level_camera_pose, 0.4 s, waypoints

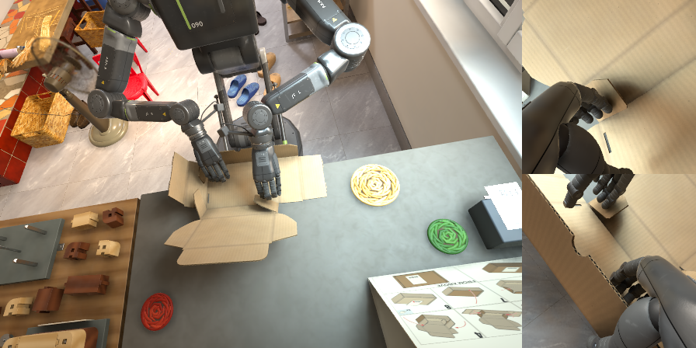R -276 790 458, 6 99 -12, 44 -13 -89, 63, tips 15 9 124, 21 86 125, 3 88 125, -12 80 122, -27 82 109. L -121 757 376, 0 100 0, -3 0 100, 74, tips 15 -2 124, 21 -91 126, 4 -92 125, -13 -92 122, -28 -94 107. Base. Camera 802, -15 87 47, 98 17 0
R431698365506599488544487411063t500500500i500500500m500500500r500500500l500500500 L470689344500600500497500600074t500500500i500500500m500500500r500500500l500500500 B500500500

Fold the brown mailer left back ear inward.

R431699365505599490544489411060i500499500m501495500 L468692343500600500497500600075t500500501i500499499 B501500500
